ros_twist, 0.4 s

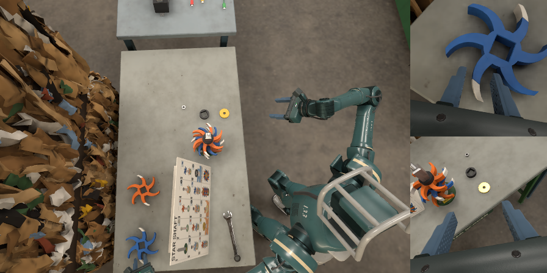R 463 -196 317, 66 24 -71, 34 -94 0, 67. L 465 685 23, 53 -21 -82, -37 -93 0, 36. Base. Camera 420 305 1332, 17 -20 -97, -73 -68 1

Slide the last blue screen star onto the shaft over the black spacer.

right_twist: {linear: {x: 0.000, y: 0.000, z: 0.000}, angular: {x: 0.00, y: 0.00, z: 0.00}}
right_gripper: {position: 0.067}
left_twist: {linear: {x: -0.001, y: 0.000, z: -0.009}, angular: {x: 0.00, y: 0.00, z: 0.00}}
left_gripper: {position: 0.036}
cmd_vel: {linear: {x: 0.000, y: 0.000}, angular: {z: 0.000}}
